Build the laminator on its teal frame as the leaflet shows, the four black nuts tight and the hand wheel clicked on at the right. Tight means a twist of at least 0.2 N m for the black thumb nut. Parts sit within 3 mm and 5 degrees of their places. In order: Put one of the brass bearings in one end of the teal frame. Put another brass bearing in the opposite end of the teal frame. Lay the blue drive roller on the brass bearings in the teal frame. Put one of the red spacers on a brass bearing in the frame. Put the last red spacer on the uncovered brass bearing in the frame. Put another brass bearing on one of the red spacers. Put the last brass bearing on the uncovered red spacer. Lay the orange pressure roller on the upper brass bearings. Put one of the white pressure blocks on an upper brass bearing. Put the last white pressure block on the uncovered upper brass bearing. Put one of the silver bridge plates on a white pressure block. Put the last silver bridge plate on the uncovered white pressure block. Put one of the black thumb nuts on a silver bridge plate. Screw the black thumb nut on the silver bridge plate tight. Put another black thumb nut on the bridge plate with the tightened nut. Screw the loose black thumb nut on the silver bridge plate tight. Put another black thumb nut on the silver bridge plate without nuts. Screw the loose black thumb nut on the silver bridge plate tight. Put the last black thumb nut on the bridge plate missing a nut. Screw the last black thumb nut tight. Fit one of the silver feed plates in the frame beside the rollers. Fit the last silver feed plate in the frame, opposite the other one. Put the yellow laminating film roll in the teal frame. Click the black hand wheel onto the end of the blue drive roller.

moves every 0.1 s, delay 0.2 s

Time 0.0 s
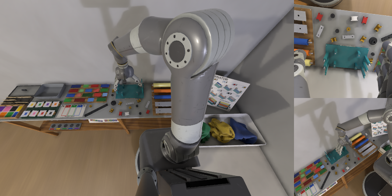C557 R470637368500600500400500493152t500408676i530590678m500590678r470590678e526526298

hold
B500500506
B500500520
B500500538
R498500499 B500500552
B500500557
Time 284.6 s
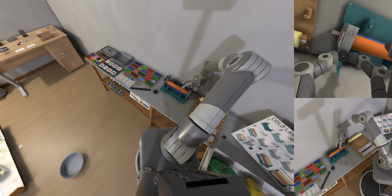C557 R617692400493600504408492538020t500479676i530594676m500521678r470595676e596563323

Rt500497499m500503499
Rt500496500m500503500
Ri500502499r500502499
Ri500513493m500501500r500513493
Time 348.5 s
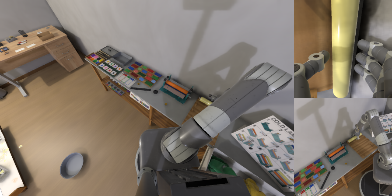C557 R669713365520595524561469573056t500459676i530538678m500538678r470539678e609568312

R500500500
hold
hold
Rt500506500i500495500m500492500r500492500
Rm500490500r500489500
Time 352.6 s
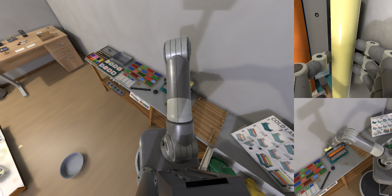C557 R596690431535583542553445564042t500466676i530531678m500531678r470531678e535560344

hold
hold
hold
R500499499
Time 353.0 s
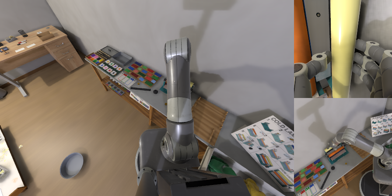C557 R596691431535583543553445564042t500466676i530531678m500531678r470531678e535560345

R501501499
R501503499501500499500
R500505499
R499506499
R499505499
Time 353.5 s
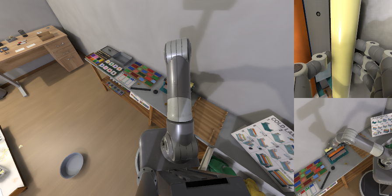C557 R597692430536583543553444564042t500466676i530531678m500531678r470531678e535562346

R500504500
R500504499
R499502499
R500501500
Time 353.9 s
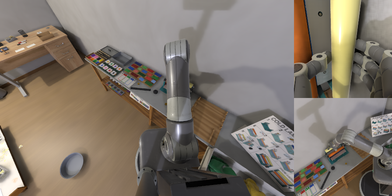C557 R597695430536583543553444564042t500466676i530531678m500531678r470531678e536563347

R499499500
R500498499
R500498499
hold
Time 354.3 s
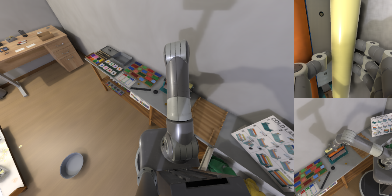C557 R597697430536583543553444564042t500466676i530531678m500531678r470531678e536564347

R500500500t500516496i500492498m500491498r500491498
Rt500506498i500497499m500497499r500497499
Rt500499500i500501500m500501500r500501500
Rt500498500i500502500m500502500r500502500
Rt500497500i500504500m500504500r500504500
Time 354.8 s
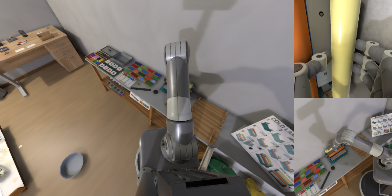C557 R597697431536583543553444564043t500465676i530531678m500531678r470532678e536564348

Rt500497500i500504500m500504500r500504500
hold
R500502500500500500500t500497500i500504500m500503500r500503500
R500501499t500496500m500503500r500503500
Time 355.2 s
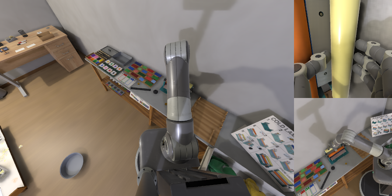C557 R597696431536583543553444564047t500464676i530534678m500534678r470534678e536564348

R499498498t500495500i500504500m500504500r500504500
R497494496
R494488493t500495500i500503500
R492484490t500499500i500501500r500500501
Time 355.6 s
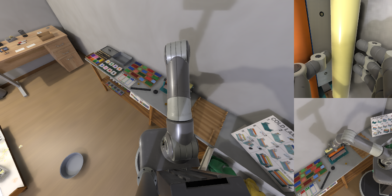C557 R596696430536583543553444564051t500462676i530536678m500536678r470537678e535563346

R489480487t500501500i500499500m500499500r500499500
R487480482t500502500
R484486480
R483494480
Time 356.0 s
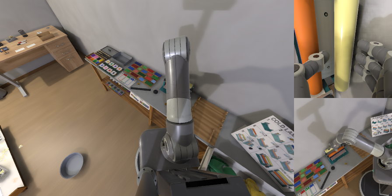C557 R592688425536583544553444564054t500460676i530537678m500537678r470537678e531555340

R486498483
R490499488
R495500493
hold
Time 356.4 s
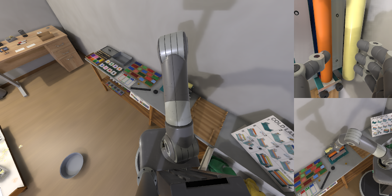C557 R585685417536583544553444564053t500461676i530537678m500537678r470537678e526550336

hold
hold
Ri500501500r500501500
Rt500493503i500513503m500508503r500513503
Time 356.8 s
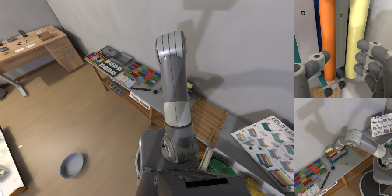C557 R585685416536583543553444564053t500461676i530537678m500537678r470537678e525550336

Rt500475506i500541502m500525505r500541502
Rt500459503i500564493m500542502r500564493
Rt500456497i500570476m500542497r500567479
Rt500471495i500544479m500529495r500540482
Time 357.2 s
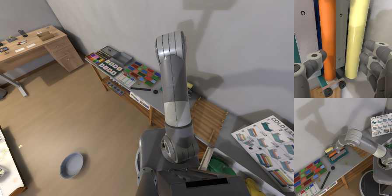C557 R585685416536583543553444564099t500439681i530577681m500562683r470577681e525550336

Rt500485496i500521487r500517489
Rt500491497i500509493r500511492
Rt500495498
R499500500500501501500t500502499m500496500r500506495
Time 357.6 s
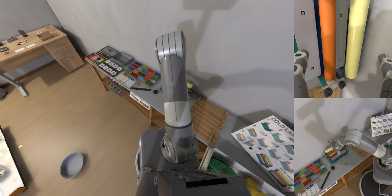C557 R585685416536583543553444564152t500410677i530622659m500590678r470619662e525550336

R490502498503506503500t500511500m500488500
R480505496506513504500t500511500
R469508495509520506500t500510499m500490499
R461510494511524508500t500508499m500490499
